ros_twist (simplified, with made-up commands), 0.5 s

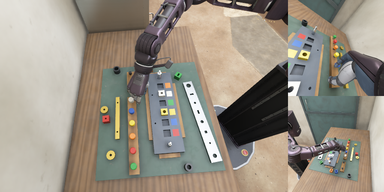R 545 -234 80, 0 1 -100, 76 65 0, 18, tips 13 18 105, 13 61 105, 6 36 62, -8 34 55, -18 33 50. Base. Camera 630 17 599, -16 -43 -89, -91 41 -3

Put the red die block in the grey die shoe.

twist: {linear: {x: 0.106, y: 0.001, z: 0.000}, angular: {x: 0.00, y: 0.00, z: -0.68}}
gripper: {position: 0.018}
thumb: {thumb_x: 0.000, thumb_y: 0.000, thumb_z: 0.000}
index: {index_x: 0.000, index_y: 0.000, index_z: 0.000}
middle: {middle_x: 0.000, middle_y: 0.000, middle_z: 0.000}
ring: {ring_x: 0.000, ring_y: 0.000, ring_z: 0.000}
little: {little_x: 0.000, little_y: 0.000, little_z: 0.000}
cmd_vel: {linear: {x: 0.000, y: 0.000}, angular: {z: 0.000}}
